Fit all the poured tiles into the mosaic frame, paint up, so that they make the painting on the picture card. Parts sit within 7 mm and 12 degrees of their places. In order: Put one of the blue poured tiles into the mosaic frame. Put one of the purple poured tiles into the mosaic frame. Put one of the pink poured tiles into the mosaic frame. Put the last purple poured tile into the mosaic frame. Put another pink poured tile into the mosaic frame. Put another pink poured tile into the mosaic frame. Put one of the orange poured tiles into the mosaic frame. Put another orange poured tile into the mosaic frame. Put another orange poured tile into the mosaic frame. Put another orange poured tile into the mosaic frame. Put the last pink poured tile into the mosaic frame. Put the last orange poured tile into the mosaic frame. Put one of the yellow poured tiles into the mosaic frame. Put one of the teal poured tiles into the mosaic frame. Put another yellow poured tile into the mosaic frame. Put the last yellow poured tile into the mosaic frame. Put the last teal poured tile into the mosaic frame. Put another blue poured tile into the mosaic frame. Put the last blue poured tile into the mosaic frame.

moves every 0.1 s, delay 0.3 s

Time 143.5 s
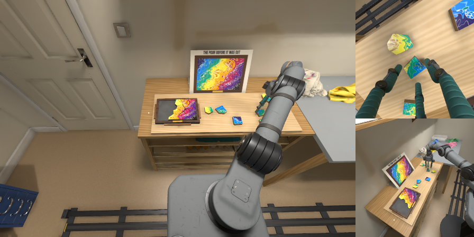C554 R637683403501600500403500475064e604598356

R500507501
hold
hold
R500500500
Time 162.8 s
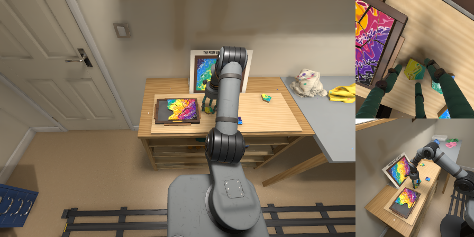C554 R551689408500600500533500594065e546573367

R500500500500500500480
hold
hold
hold
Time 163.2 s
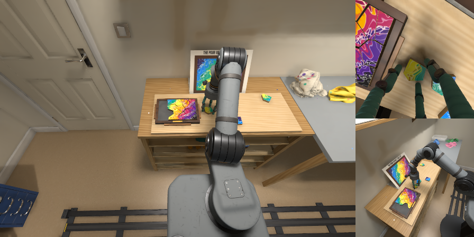C554 R551689408500600500533500594064e546573367

hold
hold
R500494500500500500493
R500484500500500500504
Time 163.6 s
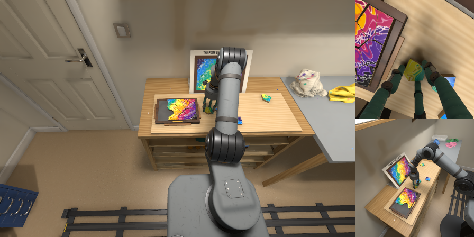C554 R551689408500600500533500594050e546573367

R497478499500498500500
R493478499500493500500
R485482498499485500500
R476486497499477500500
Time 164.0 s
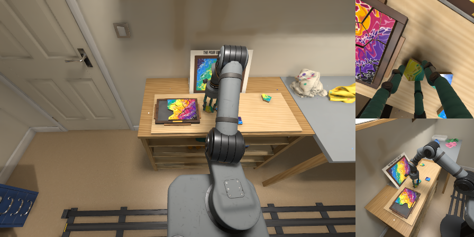C554 R550682408500600501530499595049e545569364

R468490496500469500500
R461495495500463500500
R458499495499460500500
R457501495499459500500
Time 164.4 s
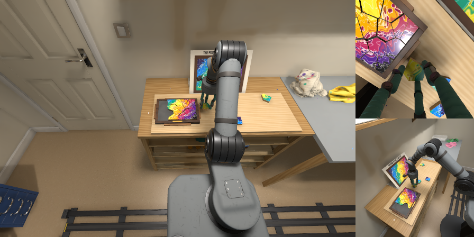C554 R541676406500600500498500600049e539564361

R458501495500459501500
R459500495500459501500
R458499494500459501500
R457500495499459501500
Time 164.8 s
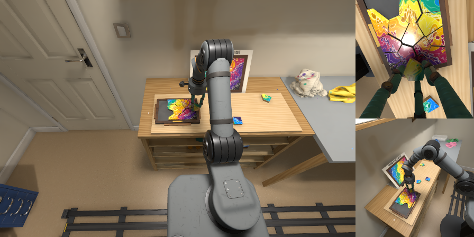C554 R522676404501600500439500579049e527563360

R458500495499459501500
R459501495500459501500
R461502495500461501500
R465503496500466500500
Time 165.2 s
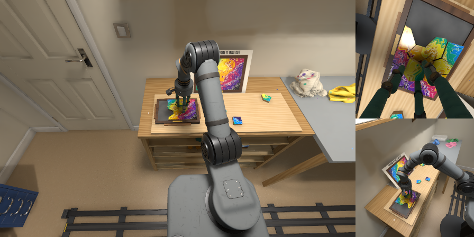C554 R501676401500600500402500519049e516565359

R473506497500474500500
R482509498500483501500
R490507499500490501500
hold
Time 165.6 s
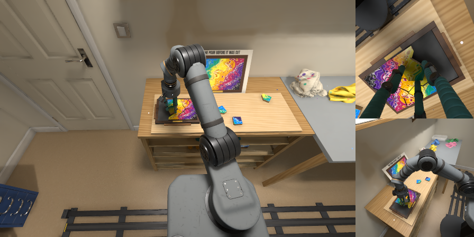C554 R488678400501600500403501476049e507568358

hold
hold
R499501499
R498502498
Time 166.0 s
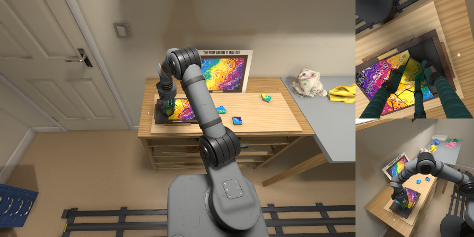C554 R485680399500600500406500467049e505569358

R497504498
R498505499
R500505500
R500504500
R501503500
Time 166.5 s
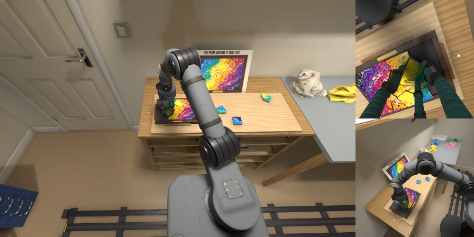C554 R484681399500600500405500467049e504570358

R502502500
R503502500
R502502500
hold
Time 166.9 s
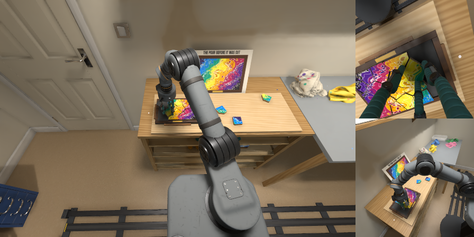C554 R484683399500600500405500467049e505571358

R500501500
hold
hold
R500500500500500500520
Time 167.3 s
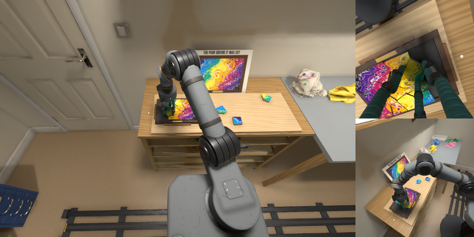C554 R485683399500600500405500467049e505571359

hold
hold
hold
hold
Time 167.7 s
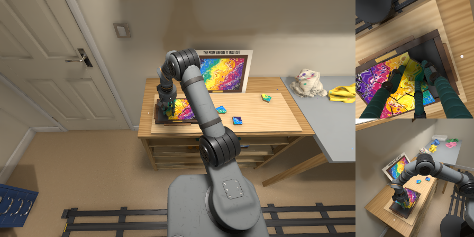C554 R485684399500600500405500468052e505571359

hold
hold
R500494500
R500487500
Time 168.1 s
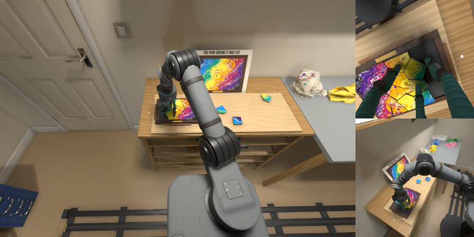C554 R485684399500600500405500467070e505571359

R505486502500496500500
R512490505500492500500
R523493511500484500500
R535495516500476500500
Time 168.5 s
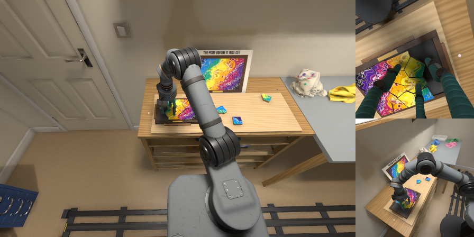C554 R486679399500600500406500465070e506568358

R547497520500469500500
R555499524500463500500
R558500526500460500500
R558500526500460500500
